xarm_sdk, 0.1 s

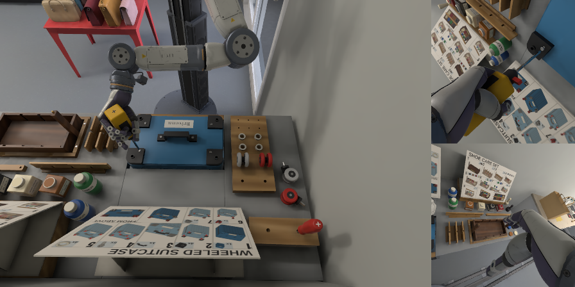R 446 68 465, 0 0 -100, 100 0 0, 96, tips 15 -12 123, 21 106 124, 4 106 125, -13 107 122, -28 104 102. L 525 383 180, 30 87 -40, -79 46 40, 11, tips 16 -32 122, 25 -77 126, 5 -39 102, -9 -30 90, -20 -35 101. Base. Camera 618 762 723, -38 -30 -87, -63 78 1
right.set_servo_cartesian([446.5, 68.0, 465.5, -180.0, 0.0, 90.0])
right.set_gripper_position(850)
right.move_thumb(14.9, -12.0, 123.1)
right.move_index(21.1, 105.6, 124.2)
right.move_middle(3.9, 106.3, 125.3)
right.move_ring(-12.6, 106.7, 121.6)
right.move_little(-28.2, 104.3, 102.2)
left.set_servo_cartesian([524.8, 382.7, 179.7, 135.1, 55.8, -159.6])
left.set_gripper_position(98)
left.move_thumb(16.2, -31.9, 122.2)
left.move_index(25.4, -77.2, 125.6)
left.move_middle(5.1, -38.6, 102.4)
left.move_ring(-9.0, -30.4, 90.4)
left.move_little(-19.8, -35.2, 101.4)
base.move(0.0, 0.0, 0.0)

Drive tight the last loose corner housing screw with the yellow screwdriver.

right.set_servo_cartesian([446.1, 67.7, 465.6, -180.0, 0.0, 90.0])
left.set_servo_cartesian([524.9, 380.5, 174.8, 135.2, 56.5, -159.5])
left.set_gripper_position(4)
left.move_thumb(17.8, -67.0, 109.5)
left.move_index(24.0, -64.3, 124.8)
left.move_middle(5.1, -31.6, 94.9)
left.move_ring(-8.2, -23.8, 79.7)
left.move_little(-17.7, -35.8, 101.0)
base.move(0.1, -0.2, 0.0)
